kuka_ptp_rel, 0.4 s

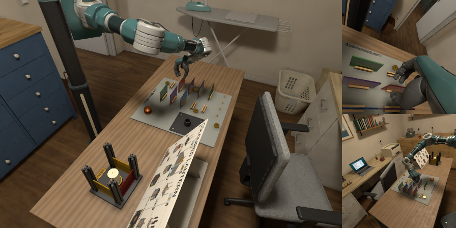R joints 92 69 -115 88 130 -73 -106, 436 -315 149, 0 0 -100, -35 94 0, 25, tips 14 27 124, 24 67 125, 6 66 126, -10 39 66, -21 39 59. Torso joints 822. Base. Camera -30 -1132 769, 32 64 -70, 90 -43 2

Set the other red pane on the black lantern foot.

PTP_REL {A1 -0.69, A2 -12.41, A3 -4.70, A4 -7.32, A5 1.96, A6 -3.25, A7 -13.14}
SET_torso({t1 -2.1})
